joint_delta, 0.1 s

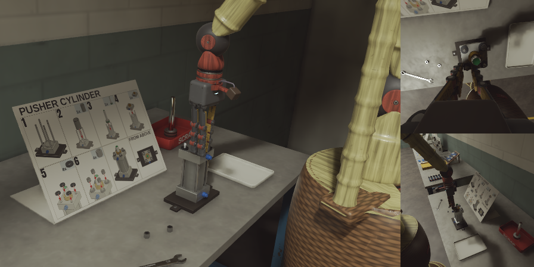R joints -36 -1 36 111 0 34 21, 375 253 181, 0 0 -100, 26 -96 0, 22. Torso joints 265. Base. Camera -470 909 641, 74 -56 -37, -58 -81 9

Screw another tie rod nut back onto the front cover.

R501491492503500514499500 B500500500
